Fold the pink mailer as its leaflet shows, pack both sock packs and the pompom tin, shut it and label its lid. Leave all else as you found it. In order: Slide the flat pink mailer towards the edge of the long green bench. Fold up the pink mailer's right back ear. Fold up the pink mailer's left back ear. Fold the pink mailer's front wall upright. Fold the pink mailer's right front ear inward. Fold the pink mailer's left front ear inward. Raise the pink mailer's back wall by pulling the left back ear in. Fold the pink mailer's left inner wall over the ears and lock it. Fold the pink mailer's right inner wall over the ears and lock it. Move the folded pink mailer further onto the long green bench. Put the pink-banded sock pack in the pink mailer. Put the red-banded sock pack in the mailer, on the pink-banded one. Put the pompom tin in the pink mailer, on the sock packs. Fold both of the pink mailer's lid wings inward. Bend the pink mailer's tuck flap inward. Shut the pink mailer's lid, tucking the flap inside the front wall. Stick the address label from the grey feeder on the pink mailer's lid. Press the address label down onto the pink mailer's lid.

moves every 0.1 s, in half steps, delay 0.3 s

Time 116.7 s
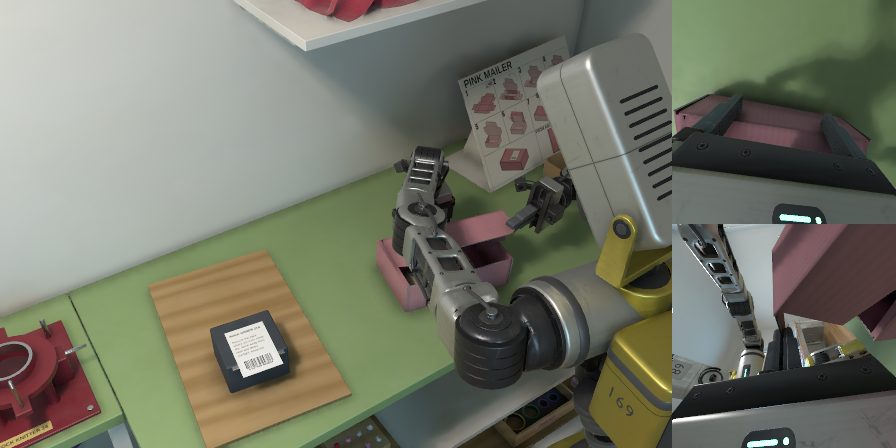C540 R585727517424507436493598519002e679711504 L546755551502599517594492534110e533689471

R495538514582500530500
R498518506551500518538
R505484490498500498500
R507456483453500483540
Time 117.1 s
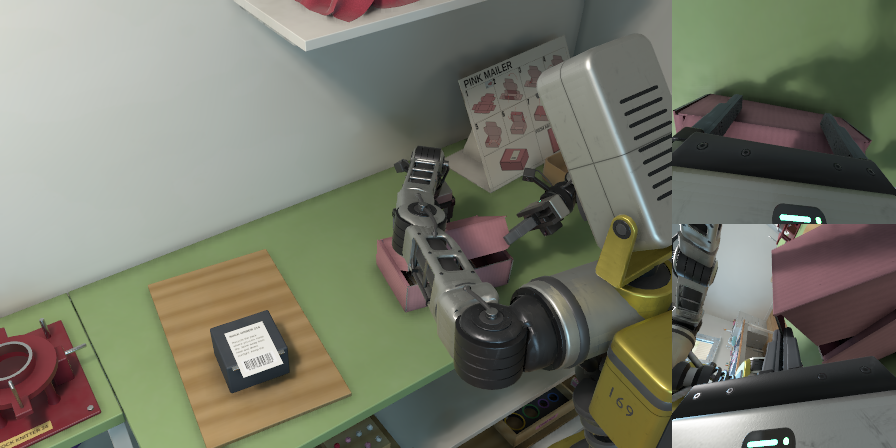C540 R584736518420526447474565571002e683713502 L546755550502599517594492534110e533689471

R503442488424500473516
R517446509432500475500
R545464535467498488500 L500500500
R549482539
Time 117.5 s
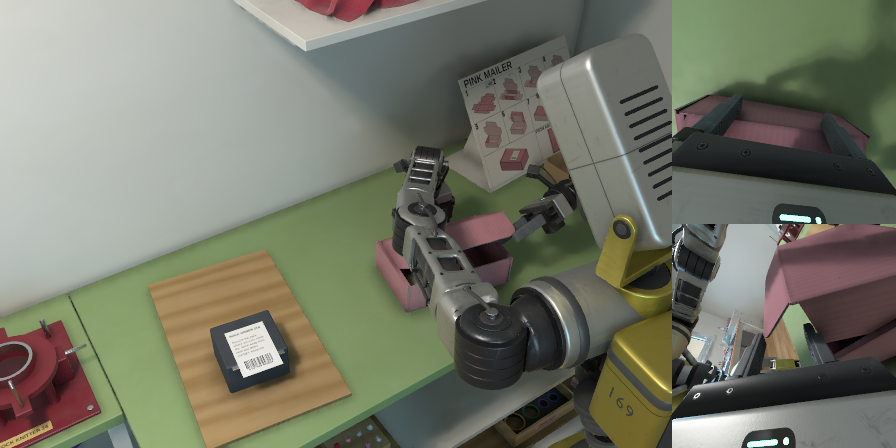C540 R585731517420523444476573565056e685712501 L546755551502599517593492535110e533689471

R525492518498500500500
hold
hold
R500502500
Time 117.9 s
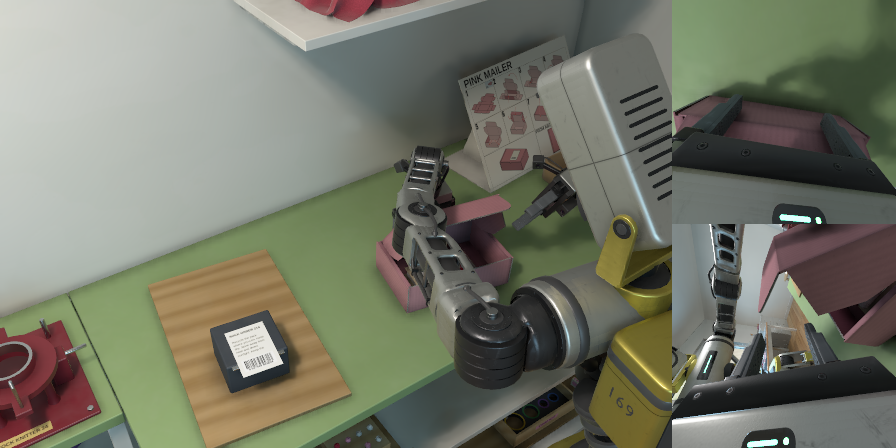C540 R593724523422517439483587546056e684709503 L546755551502599517594492535110e533689471

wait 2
R499476514534494496506
R498452528569486489500e496438526
R496440534581484486500e496424528
R495442536581486486500e494434523
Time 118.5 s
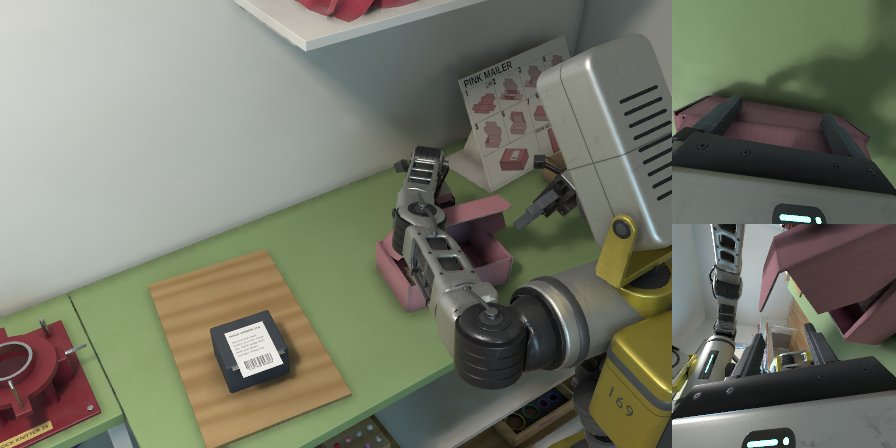C540 R593724522422516439483588545056e685708503 L546755551502599517593492535110e533689471

R488444535581486486500
R476448528579486486500
R455468513579486486500
R440488498581484488500
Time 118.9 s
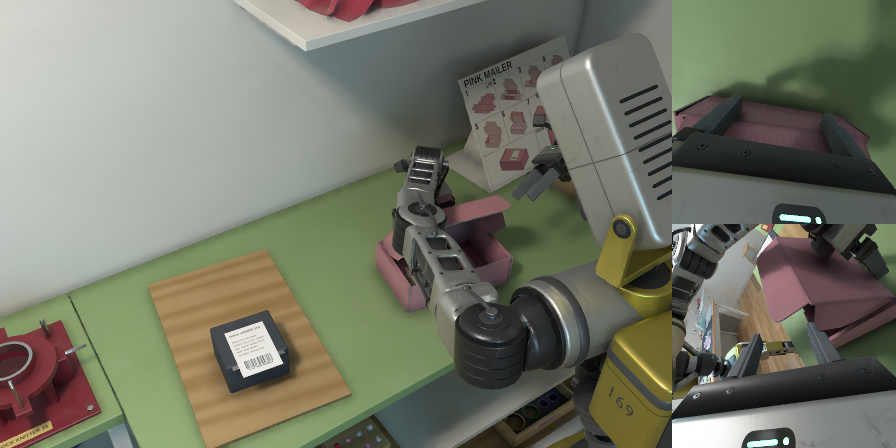C540 R592713529431555452482552584062e683695509 L546755550502599516593492535110e533689471

R431500491581484488500
R431504487575486489500
R433512483550492493500
R438522478522498496500
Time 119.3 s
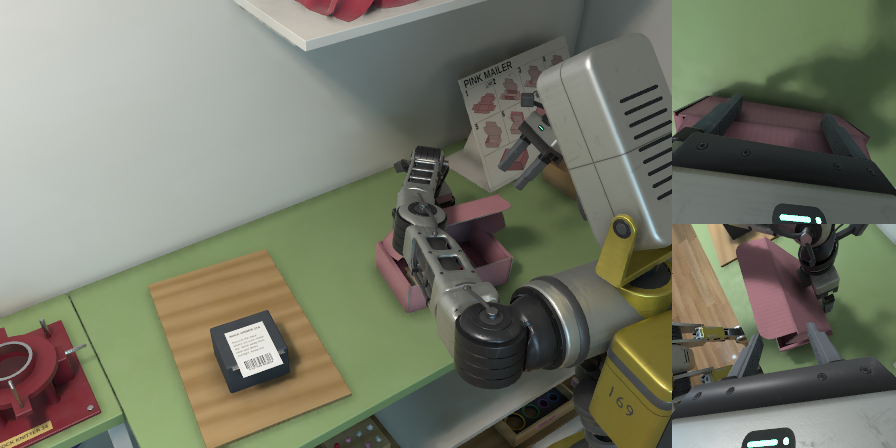C540 R585706533441579482476504597062e678685513 L546755551502599517593492535110e533689471

R466536476
R498546472
R514550471
R512552473
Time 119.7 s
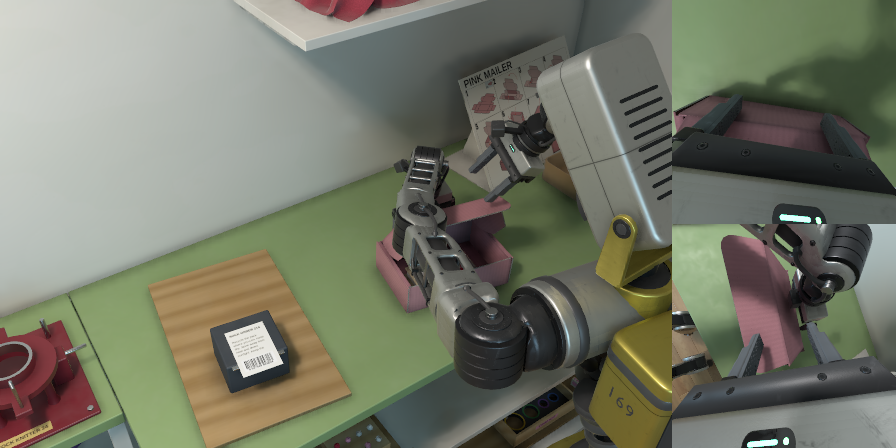C540 R568708529447583516466462586062e667682516 L546755550502599517593492535110e533689471

R508558477
R507564481
R503558492
R500548502e504518496
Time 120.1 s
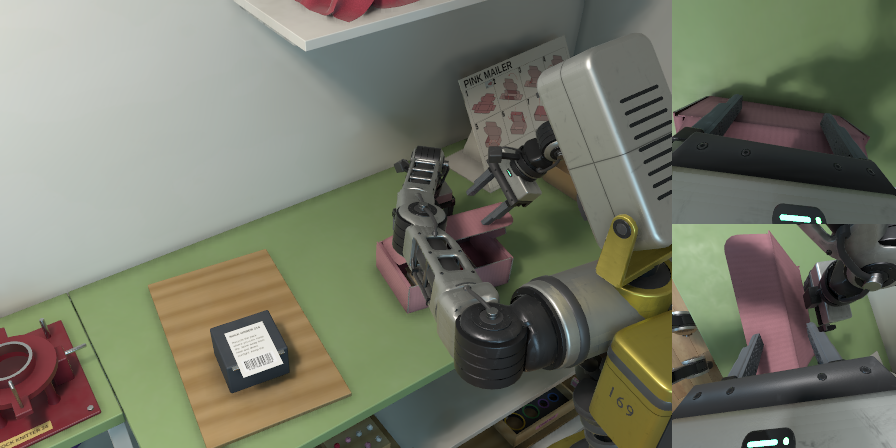C540 R569717523447583516467462586062e669687515 L546755551502599517593492535110e533689471

R497536512e502510498
R495530516e498506500
R493526519e496508500
R493524521
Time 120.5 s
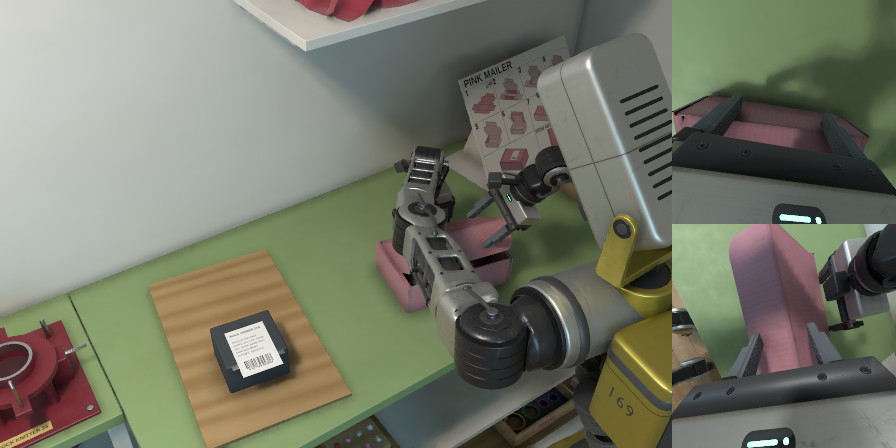C540 R570731520447583516466462586062e671693514 L546755551502599517593492535110e533689471

R493524521
R495524518
R497524510
R500524502
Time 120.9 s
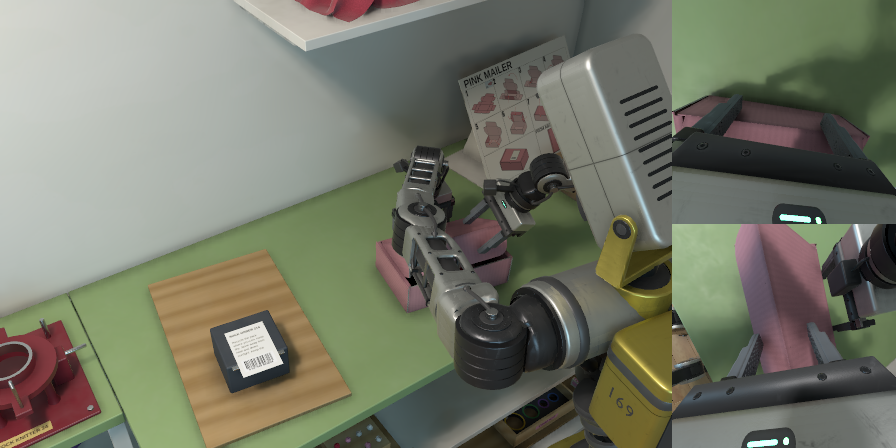C540 R569737523447583515466463586062e670694514 L546755551502599517593492535110e533689471

R504522496
R503520492500500500518
R507516485490500497500
R509510481478498496500
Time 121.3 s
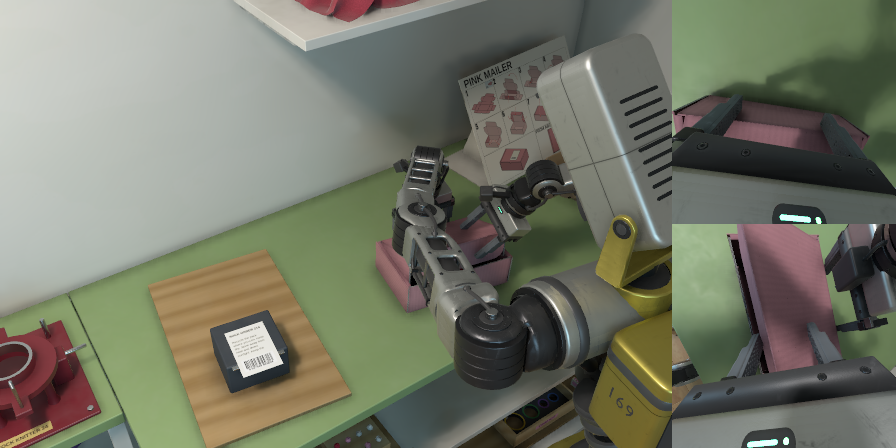C540 R568742525447583515466463586062e670697513 L546755551502599517593492535110e533689471

R509512481478498496500
R505520488486500495500
R503526490
R503528492496500498500
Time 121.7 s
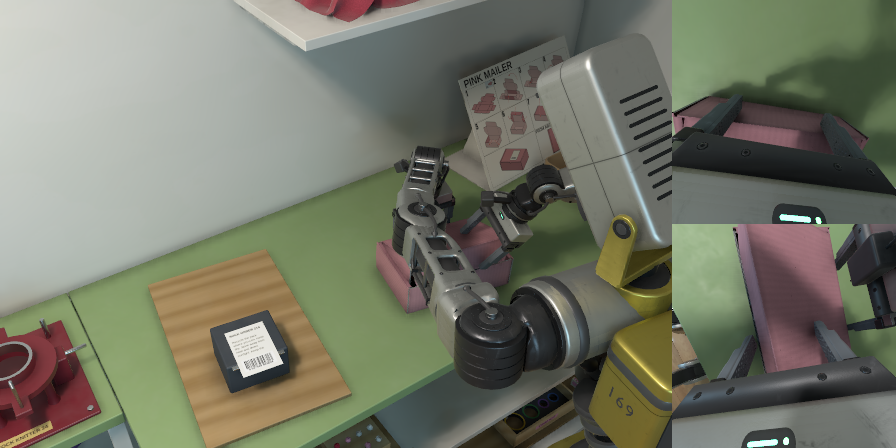C540 R570744522448585509465470589081e670698513 L546755550503599517593492535110e533689471

R502528494
R502526496
hold
R502508498
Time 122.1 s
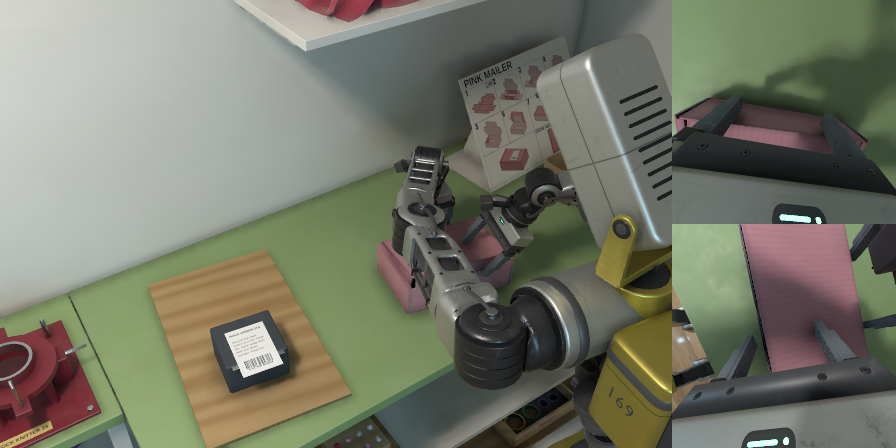C540 R570749520449586504465475590081e670700512 L546755551502599517593492535110e533689471

hold
hold
R504466502492500497500 L488458505
R513432509486500497460 L474418506500502500500
R528432530486500497460 L457414485498510502500
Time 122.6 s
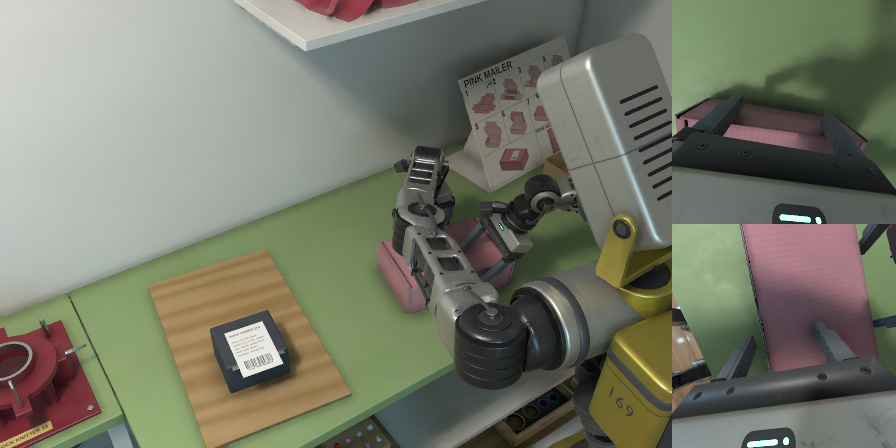C540 R570752520449586503465475590081e670701512 L546755551502599517593492535110e533689471

R546456551484500497460 L447436458496522506460
R552470563484502497480 L439464436495530508460
R557478564486502497500 L438486420493534511467
R557482564486500499500 L436498412493536513500
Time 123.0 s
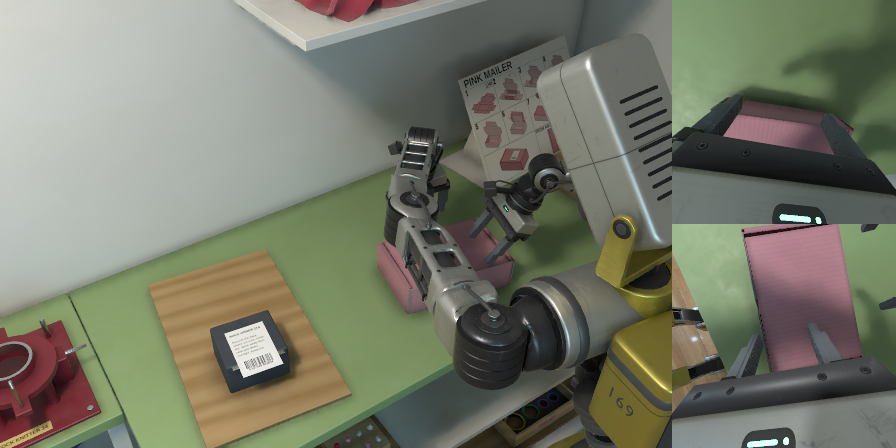C540 R574742523451587497464483592048e672696513 L541742550502599516595493532110e527682470

R552484561486500499500 L436500412495538514500
R533490538 L436500414495538514500
R511496511 L436498414495538512500e433484430
L436500412497536512500e436484422
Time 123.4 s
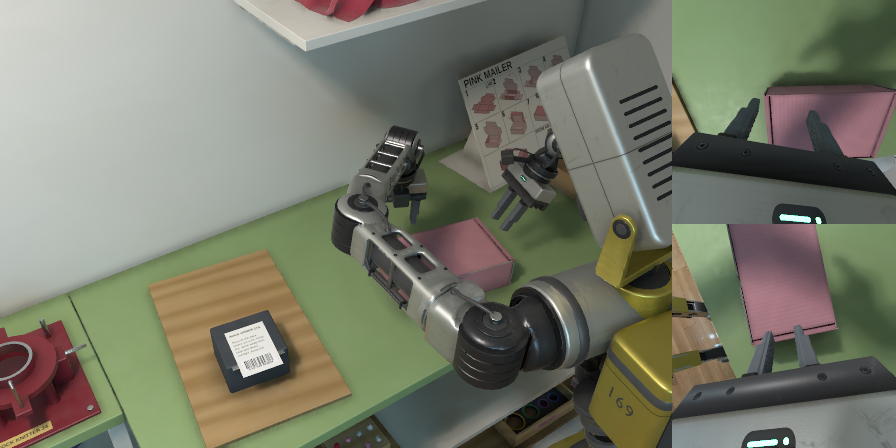C540 R586736536452587487465495593028e677694512 L527736534498599513600501508066e505676459

L436498414499536514500e442488418
R500502500 L436498416499538514500e448492411
L436498418499538514500
L436498416501536514500
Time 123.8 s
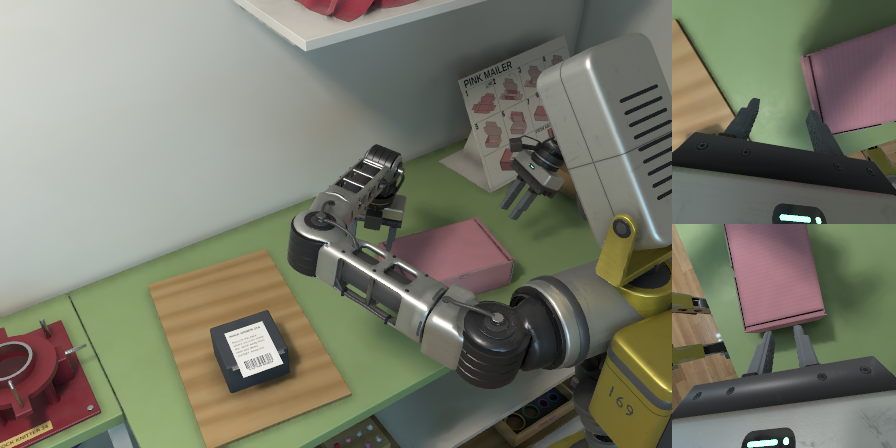C540 R590735541453587484465498594028e677693512 L513736515491599513597512480066e490673442

L438496418501536512500
L438498418503536512500
L438498418505536514500
L438496418505536514500
